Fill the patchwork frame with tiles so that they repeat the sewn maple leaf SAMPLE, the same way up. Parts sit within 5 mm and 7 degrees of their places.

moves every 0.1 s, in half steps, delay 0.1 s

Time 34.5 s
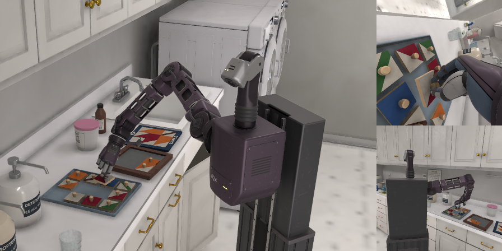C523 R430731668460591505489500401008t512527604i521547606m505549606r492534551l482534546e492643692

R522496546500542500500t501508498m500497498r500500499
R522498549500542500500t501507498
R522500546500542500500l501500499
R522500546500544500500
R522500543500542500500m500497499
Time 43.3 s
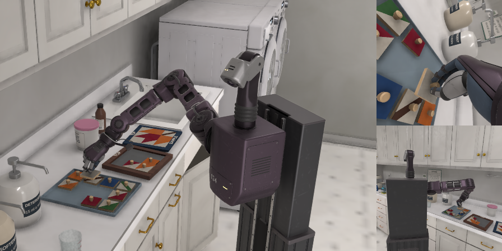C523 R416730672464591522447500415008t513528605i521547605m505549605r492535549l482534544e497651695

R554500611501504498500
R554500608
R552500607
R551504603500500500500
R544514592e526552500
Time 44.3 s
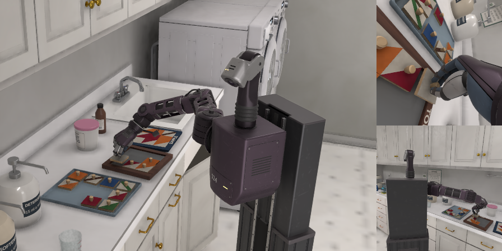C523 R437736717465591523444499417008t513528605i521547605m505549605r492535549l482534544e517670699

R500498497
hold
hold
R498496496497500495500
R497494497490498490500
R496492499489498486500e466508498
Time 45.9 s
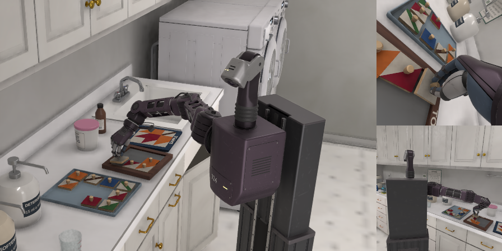C523 R436737717480598509445496417008t513528605i520548606m506549605r492536548l482535544e506674697

R501504493
hold
Rt500506499m500498499
Rt500502500i500498500m500499500
R500498497498500499500t500499500i500501500m500501500
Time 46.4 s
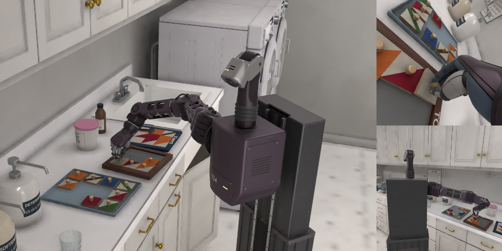C523 R436739717480597509445496417008t513528605i520548606m506549605r492535550l482534545e506674697

R500496497t500498500i500503500m500503500
Rt500496500i500505500m500505500
R501492496t500492499i500511499m500509499r500500502l500500501
R501486496t500495500i500508500m500507500l500499503
R500472490m500504500l500499503
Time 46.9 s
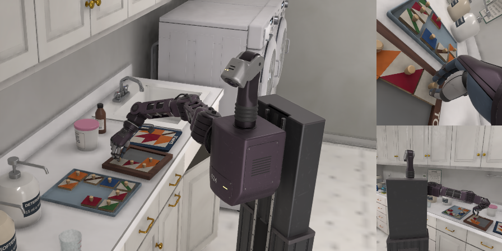C523 R436738717480598508445496417015t513525605i520552606m506553606r492535550l482534545e506674697

R497458482502498501500i500501500r500500502l500499503
R491460451503494503500
R484470418506492505500
R477484389506490505500r499500502l501500501
R476492377507490508500
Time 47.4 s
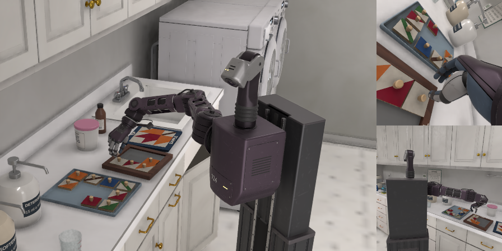C523 R435731709479597510447497415025t513520605i520558606m506558605r492535553l482533549e511670698

R474498373507488508500
R474500371505488509500r500499501
R474500371504488508500
R475500372504488508500
R477500373507488508500
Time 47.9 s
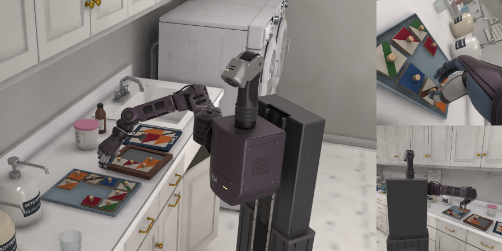C523 R428730680471595513455499411025t513520605i520558606m506558605r491534555l482533550e511665698

R476500375507488508500
R476504377504488508500
R477510389504490508500
R484520415502492507500
R491528444
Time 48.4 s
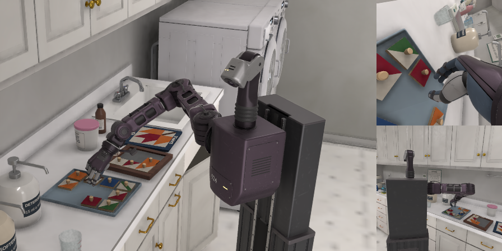C523 R422731651464592514464500407025t513520605i520558606m506558605r491534555l482533550e496660695

R497524472500498503500
hold
R501502496
hold
hold
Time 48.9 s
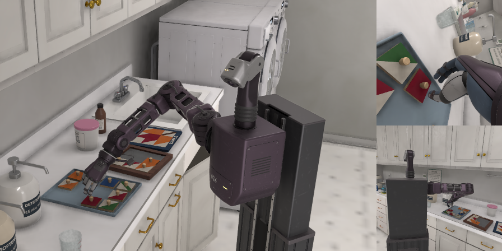C523 R421735644462591514466500406025t513520605i520558606m506558605r491534555l482533550e490661693

R501514498
R501530498
R501538498
R503532497t500507500i500494500m500495500
R503520497
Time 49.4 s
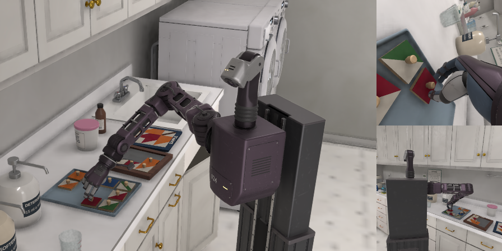C523 R421740644462591514466500406025t513520605i520558606m506558605r491534555l482533550e488662692

R503510497i500494500m500495500
Rt500506500i500494500m500494500
Rt500506500i500494500m500495500
Rt500502500i500493500m500494500
Rt500503499i500497499m500498499
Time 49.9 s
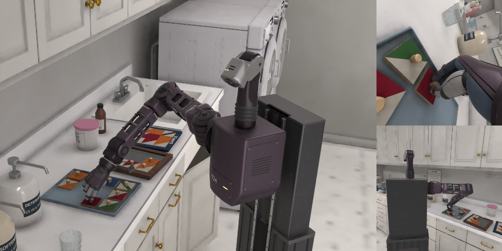C523 R421742644461591514466500406010t513528606i520550606m506550606r491534555l482533550e487662692

Rt500508497i499496498m499497498
R501496498t501513496i499496498r500500497l500500498
R501478498
R503456503t501511497m500497499
R512442520t501507498r500500498l501500498
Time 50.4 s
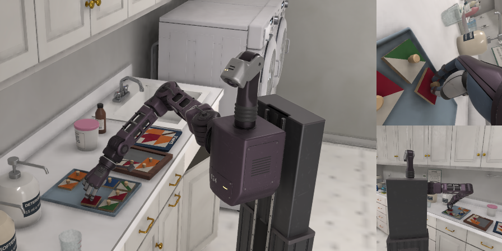C523 R421740644462591514466500406008t512530605i521549606m505550605r491534553l482533548e488662692

R522440543500502500500r500500498
R535458575500504500500e576486523
R543476599500506500500r500501499l500501499e594500524
R549492612500506500500e599518521
R550498613500506500500
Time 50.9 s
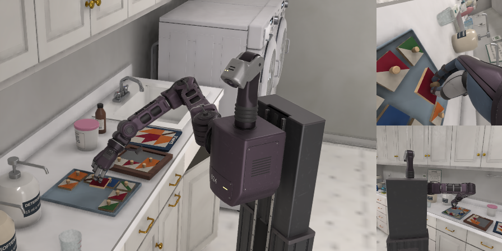C523 R427730658462591515464500407008t512529605i521549606m505550605r492534551l483533546e503658697

R550500610
R550500613501504498500
R549500612501506498500
R549500612
R549500612500506500500
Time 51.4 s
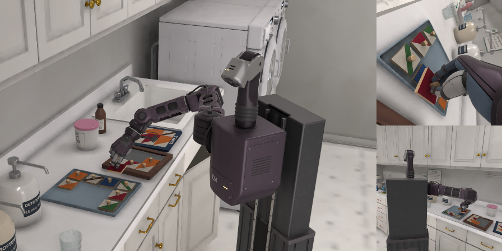C523 R440730688463591516459500409008t512529605i521549606m505550605r492534551l482534546e524665699

R547500613500506500500
R549500614
R545500609503506500500t502508498r500501499
R541510598l500500499
R535520580501506498500t503509497i498494498m500496498
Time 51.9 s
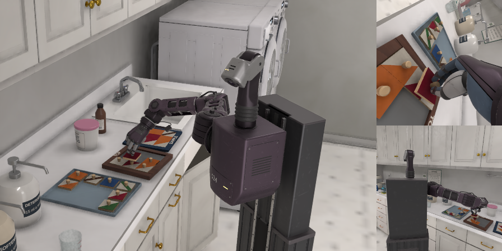C523 R452730715463591518456499410008t512529605i521549606m505550605r492535550l482534546e531672698

R521530550t502510497r500500499
R510530526r500500499l500501499
R502522507
Rt501507498i499495498m500498499
hold
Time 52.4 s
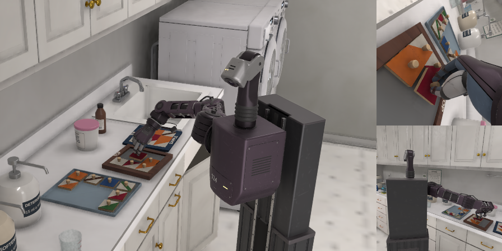C523 R456737725464592518454500411008t513529605i520549606m505549605r492535549l482535544e527677697

Rl501499501
Rm500497499r500500501
R498500496500502497500
R497502497495504493500
R497506497493504492500
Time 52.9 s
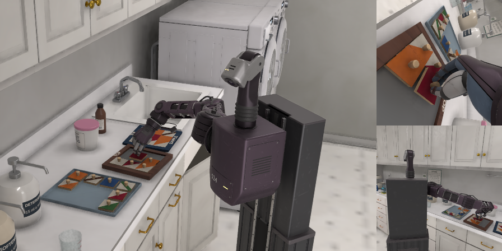C523 R456737725465592518453500412008t513529605i520549606m506550605r492535550l482534545e527677697

R497510497495504493500
R500512497
R501510493
R502508491
R502504491
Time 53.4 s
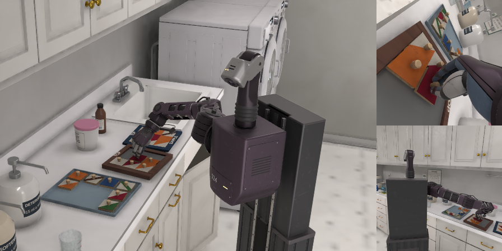C523 R455740725469594516451499413008t513529605i520549606m506550605r492535550l482534545e525678697

R501502493
hold
Rt501504499i500498499m500499499
Rt500501500i500499500m500500501
Rt500498500i500502500m500502500
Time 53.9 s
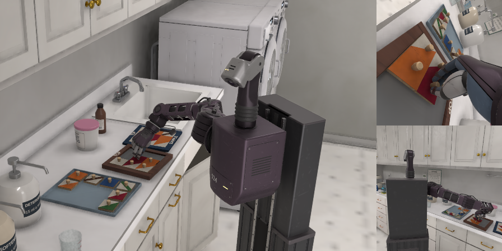C523 R456740724469594516452499413009t513528605i520550606m506550605r492535550l482534545e525678697

R500496497t500496500i500504500m500504500
R500494497t500491499i500509499m500509499r500500501l500500501
R500490497t500493500m500507500r500499503l500500502
R499478494t500496500i500505500r500498503l500500503e498482506
R496462492i500501500m500501500r500498503
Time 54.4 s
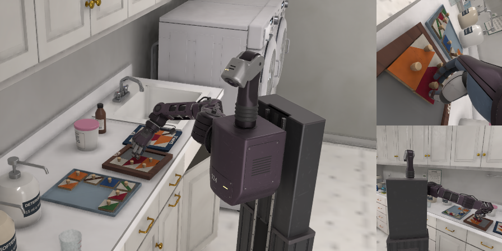C523 R456739724469594516451499413025t512521605i520558605m506558605r492535552l482534547e525678697

R482454478r500500502
R463458460r500500502l500500501
R445470440
R431484426
R428492424500504500500l500499501
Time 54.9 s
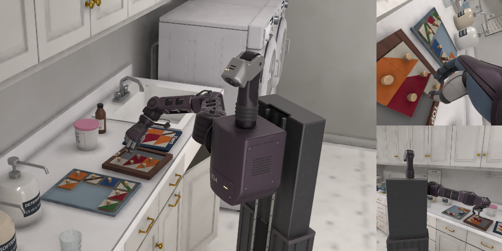C523 R448730716469594517451499413025t512520605i520558605m506558605r492533555l482534549e526671698

R435498431499514502500
R444498439500526503500
R450498444503534503500e476460504
R450498444505538504500e466444504
R449498446505540504500e448426497
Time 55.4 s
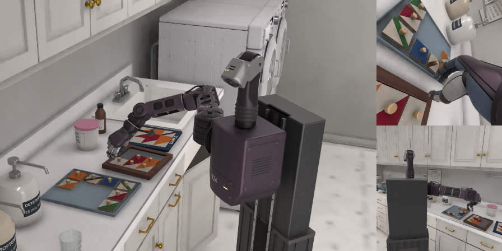C523 R434730702472593523437500422025t512520605i520558605m506558605r492533555l482533550e520666699

R454498452503536505500e439424492
R469502465500524503500e446444490
R482500478500516503500e459460490
R488494493503514503500
R488492493504512501500
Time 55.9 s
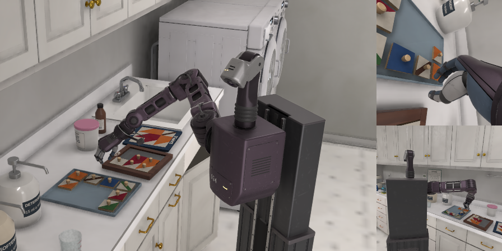C523 R426730694476592531421500438025t513520605i520558605m506558605r492533555l482533550e508651697

R488500480500508500500e424432464
R487504471497506500500
R489506473497508500500
R485504477500514500500
R479508472503522500500e421472449
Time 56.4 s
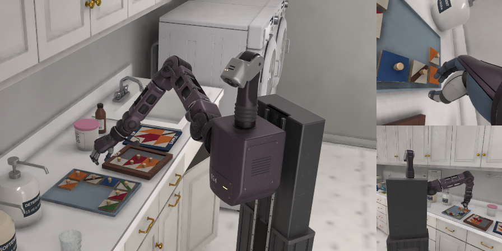C523 R422730690477592532417499445025t513520605i520558605m506558605r492533555l482533550e492637690

R469510465504528501500e416480442
R469520465506530499500e415492439
R474528471504526501500e423506445
R487526481503518500500e446512462
Re475510483
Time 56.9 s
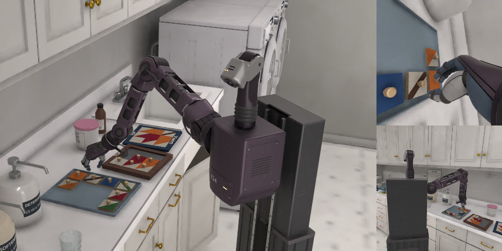C523 R416734683484591539407500463025t513520605i520558605m506558605r492533555l482533550e473632676

R501502498
hold
hold
hold
R501516498e490514500
R501532498500502500500e483528499
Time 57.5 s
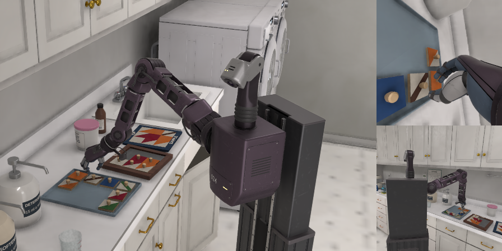C523 R416735683485591539406500465025t513520605i520558605m506558605r492533555l482533550e470633673

R503538497e483534502
R501532498t500506499i500496500m500495500e492532507
R501520498e496520505
Rt500506500i500496500
Ri500495500m500495500
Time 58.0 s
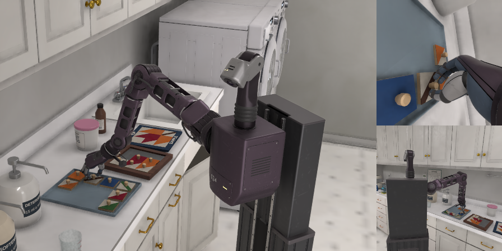C523 R416742683486591539406500466019t513524604i520556605m506555605r492533555l482533550e467639674

Rt500503500m500495500
Rt500505500i500495500m500495500
Rt500505500i500495500m500495500
Rt500500499i500495500m499500500
R501496498t500504499i499499500m499498499
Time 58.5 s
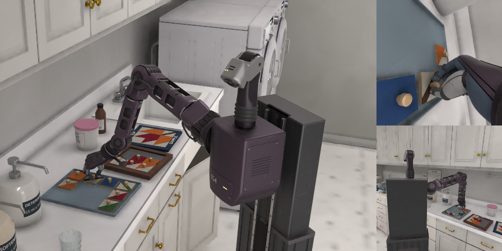C523 R416742683486591539406500466009t513528605i520550606m506550606r492533555l482533550e467639674

R501478498t501509497i499498499m499496498r500501499l500500499
R504458501i499499499r500500497l501500498
R521442512t501507498i499497499
R540440530r500500498l501500498
R565456553t500506499r500501498l500500498
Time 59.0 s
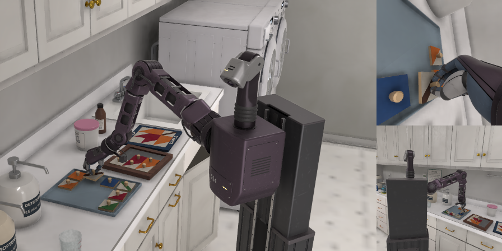C523 R416738683486591539406500466008t513529604i520550606m505549606r492534553l482533548e469633672

R583478570t500507498
R595494577t500508498i500496498r500501498
R596500578i500495498m500496498r500501498l500501499
R599500578l500501499
R599500578i499496499r499501498l500501498
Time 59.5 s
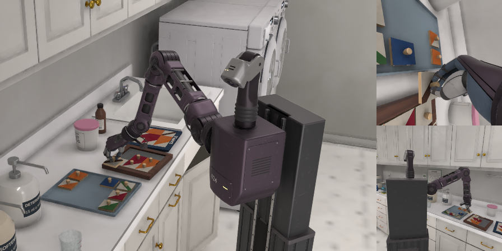C523 R436730700485591539406500466008t513529605i520549605m505549605r492535550l482533546e483627680

R598498579501502498500
R596498578
R596500578
R593502576
R584510568
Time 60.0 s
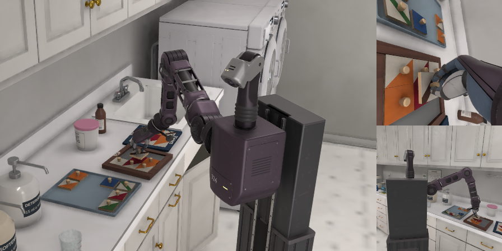C523 R459730719486591539406500466008t513529605i520549605m505549605r491536548l482534544e491629685

R570520557
R545530537500502500500
R523532519
R507522503
hold
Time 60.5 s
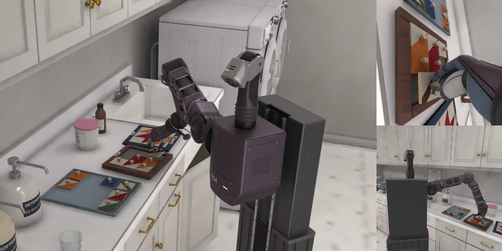C523 R474736731486591539406499467008t513529605i520549605m505549605r491536548l482534544e491639690

hold
hold
hold
R498500499497498495500
R497498500492496491500
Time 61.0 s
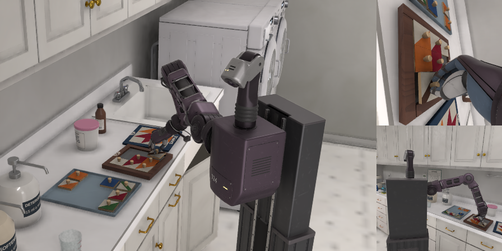C523 R474737732486591539406500467008t513529605i520549605m505549605r491536548l482534544e491640690

R497498500490496490500
R497498500490496490500
R498500499
R498502499
R500508497
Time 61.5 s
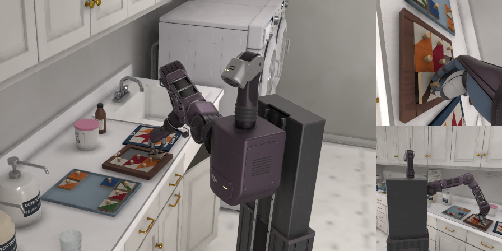C523 R474737732492594533407504464008t513529605i520549605m505549605r491536548l482534544e489641690

R500512497500500500500
R501512496
R501508496
R502506494t499508497m500497499l500501500
hold
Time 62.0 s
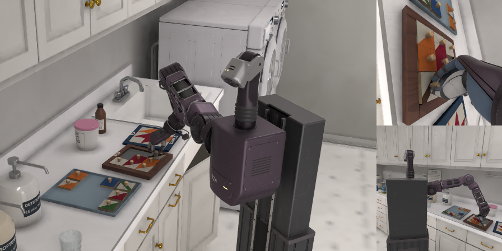C523 R474740732492594532407504464008t513529605i520549605m505549605r491536548l482534544e489643690

R501502496
Rt500506498i499497499m500498499
Rt500502500i500499500m500499500
R500498497498500499500t500499500i500501500m500501500
R500496497t500497500i500503500m500503500
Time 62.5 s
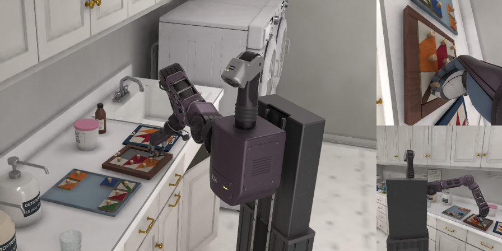C523 R474740731492594532407504464009t512528605i520550606m505549605r491536548l482535544e489644690

R500494497t500495500i500506500m500506500
R500492497t500492500i500508500m500509500r500498502l501498502
R500486497t500495500i500506500m500507500r500499504l500499503
R497472495m500503500l500498504
R489458491r500500503
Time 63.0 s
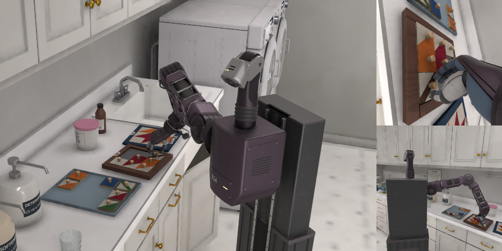C523 R474738731492595532407505464025t512521605i520558606m505558605r491534551l482534546e489642690

R466454478502498501500r500500502l501499502
R442462463503496503500r500500502
R419476450503494503500l501500501
R406488444503494503500r500500502l500500501
R401496441503492503500
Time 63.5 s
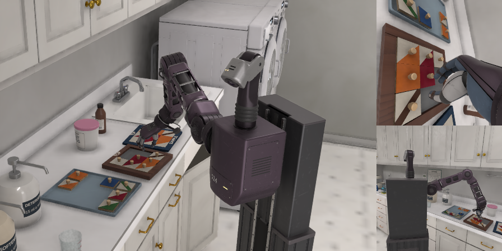C523 R462730724490594533408504462025t512521605i520558606m505558605r491534554l482532549e490632686

R401500441503492505500
R401500441503494505500
R400498439502494504500
R403498439502494504500
R401500438502494504500
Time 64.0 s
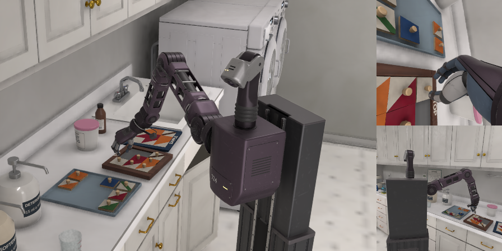C523 R438730711486593535410503457025t512521605i520558606m505558605r491534555l482532550e487630684

R401500441503494505500
R401500441505494504500
R401500441505492504500
R404502440502492504500
R413506445502494504500
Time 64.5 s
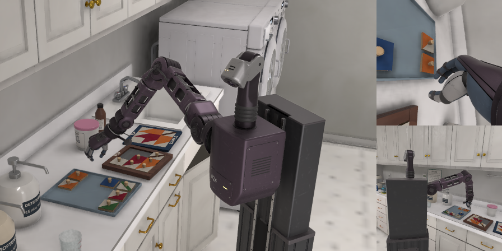C523 R414730697482591537412502452025t512521605i520558606m505558605r491534555l482532550e483636685

R425514452502496504500
R448524463
R466526475500498503500
R484518487500498503500
hold
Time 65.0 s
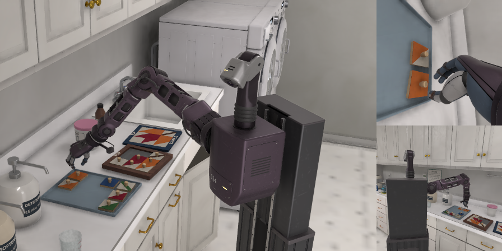C523 R400735689479591537414501450025t512521605i520558606m505558605r491534555l482532550e472643680

R503500497
hold
hold
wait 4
R505514497
R505528497502502501500
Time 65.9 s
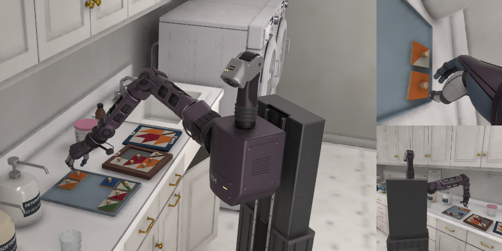C523 R400735689479591537414500449025t512521605i520558606m505558605r491534555l482532550e472645680

R505536497
R501530496t501506500i500494500m500495500
R501520496
R501510498i500494500m500495500
Rt500505500i500494500m500495500
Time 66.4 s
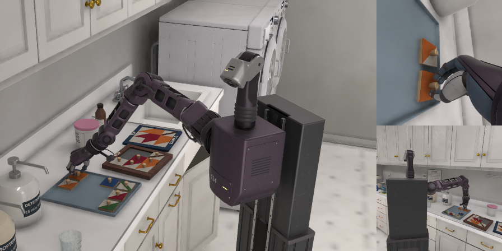C523 R400742688479590537413500450020t512523605i520556606m505555605r491534555l482532550e469648678

Rt500505500i500494500m500495500
Ri500494500m500495500
R503500497t500500499i500498500m500494500
Rt500505499i499496499m500498499
R504496498t501510497i499495498m500497498r500500498l501501498
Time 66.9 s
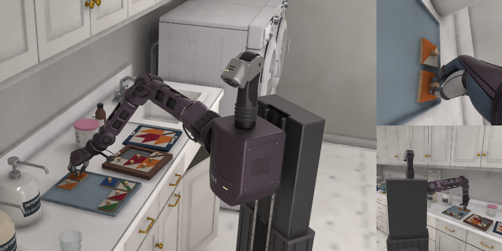C523 R400742688478590537413500450009t513527605i520549606m505549606r491534555l482532550e469649678

R503480497t501512497i499496498m500499498
R503462500i499495498m500496498r500500498
R514446509t501509497m500496498r500500498l500500498
R534440522500498500500t500507498r500500498
R557452541r500500498l500500498
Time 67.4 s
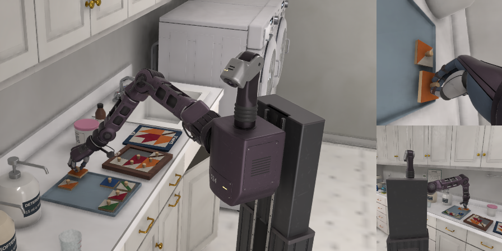C523 R400738689478590537413500450008t513529605i520548606m505549606r491534553l482533548e470644678

R577472557r500500498
R588492566t501508498l500501499
R591498569t501509497r500501498l500501499
R592500567t501510497l500501499
R591498569r500501498
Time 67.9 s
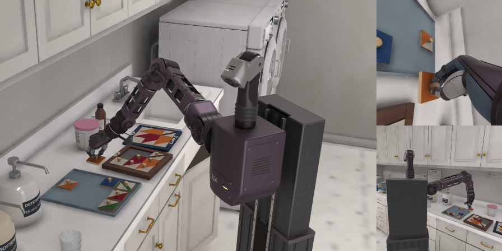C523 R416730701478590537414500449008t512528605i520548606m505549605r492534551l482534545e482636684

R591498569l500500499
R590498570
R590500570
R588500569
R588500569
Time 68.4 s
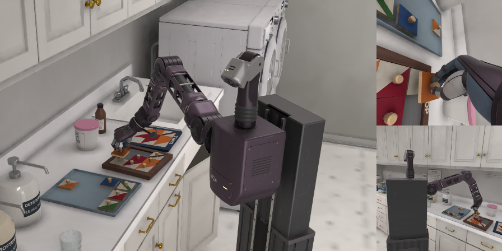C523 R440730720478590537414500449008t512528605i520548606m505549605r492535548l481534544e486634685

R585504566
R576514556
R559522545
R537530527
R518530512
